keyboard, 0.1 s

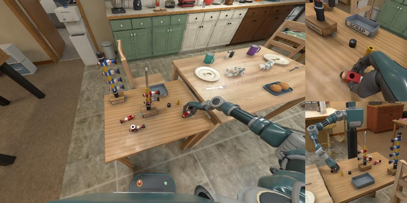R 242 633 390, -34 92 -21, -53 0 85, 18, tips 15 28 124, 24 61 126, 6 62 125, -10 42 56, -22 41 51. Base. Head 0 51. Camera 654, 0 78 62, 100 0 0

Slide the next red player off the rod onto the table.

> x15 thumb 0 -3 1 index 0 2 1 middle 0 1 1
